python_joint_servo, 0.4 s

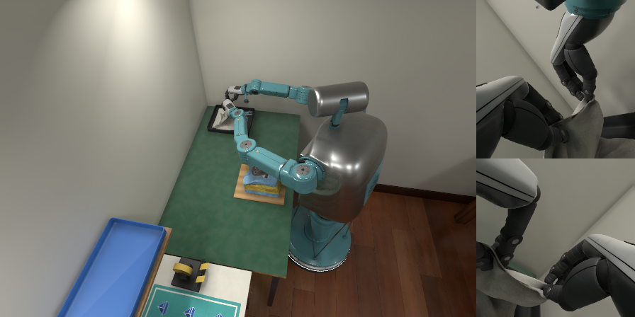R joints 86 16 -64 49 42 -38 28, 808 -139 129, 38 11 -92, 91 17 39, 0, tips 16 43 122, 21 56 124, 4 55 123. L joints 90 1 -89 50 10 -29 81, 771 -65 129, 54 -26 -80, -78 22 -59, 0, tips 14 -38 125, 20 -50 125, 3 -49 125. Torso joints 213. Base. Camera -95 822 1195, 42 -46 -78, -78 -62 -5
right.servo_j([1.496, 0.280, -1.119, 0.849, 0.726, -0.658, 0.494])
right.gripper.move(0.000)
right.move_thumb(0.016, 0.043, 0.122)
right.move_index(0.021, 0.056, 0.124)
right.move_middle(0.004, 0.055, 0.123)
left.servo_j([1.562, 0.010, -1.554, 0.867, 0.177, -0.514, 1.413])
left.gripper.move(0.000)
left.move_thumb(0.014, -0.038, 0.125)
left.move_index(0.020, -0.050, 0.125)
left.move_middle(0.003, -0.049, 0.125)
torso.move(0.213)
base.move(0.000, 0.000, 0.000)

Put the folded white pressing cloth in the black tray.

right.servo_j([1.499, 0.305, -1.119, 0.866, 0.845, -0.783, 0.407])
right.move_thumb(0.017, 0.052, 0.119)
right.move_index(0.020, 0.048, 0.121)
right.move_middle(0.004, 0.053, 0.122)
left.servo_j([1.546, 0.000, -1.561, 0.936, 0.220, -0.636, 1.397])
left.move_thumb(0.017, -0.060, 0.116)
left.move_index(0.019, -0.036, 0.120)
left.move_middle(0.004, -0.042, 0.122)
